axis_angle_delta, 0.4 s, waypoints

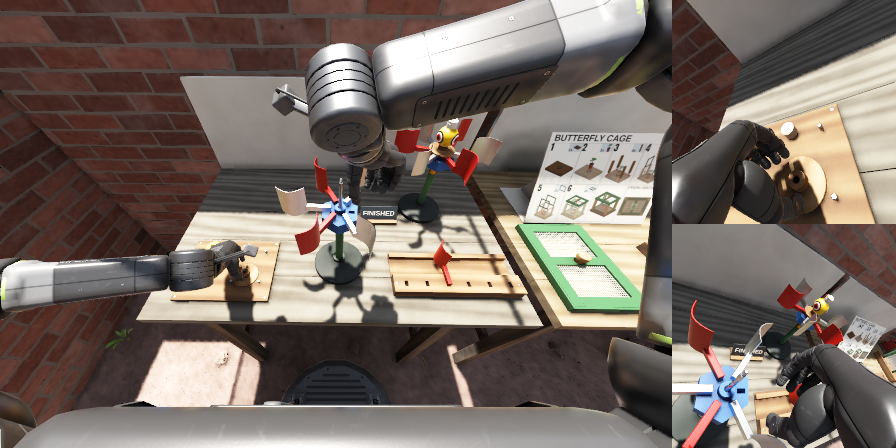R 391 -50 331, 0 1 -100, 81 -58 0, 34, tips 15 22 124, 21 71 125, 4 71 125, -13 72 121, -28 74 109. L 379 271 54, 3 -9 -100, -94 -33 0, 46, tips 15 -16 124, 21 -77 125, 4 -77 126, -12 -78 122, -28 -80 109. Base. Head 0 50. Camera 69 4 617, 64 0 -77, 0 -100 0

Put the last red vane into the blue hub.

right position: -0.5 -6.0 -0.8; rotation: -0.01 0.01 1.00 44.3; gripper: 3.4; thumb: 0.0 -0.1 -0.1; index: 0.0 0.0 0.0; middle: 0.0 0.0 0.0; ring: 0.0 -0.1 0.0; little: 0.0 0.0 0.0
left position: 0.0 -0.1 0.0; rotation: 0.98 -0.16 0.08 0.1; thumb: 0.0 0.0 0.0; index: 0.0 0.0 0.0; middle: -0.1 0.0 -0.1; ring: 0.0 0.0 0.0
base: 0.0 0.0 0.0
